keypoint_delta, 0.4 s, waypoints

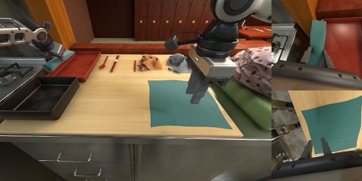R 160 215 239, 0 100 0, 3 0 100, 30. L -405 249 565, -25 74 62, 94 34 -3, 36. Base. Head 0 40. Camera 315, 0 64 77, 100 0 0

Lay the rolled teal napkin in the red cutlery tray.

R499500500 L522513500507498499513507499 B500500500
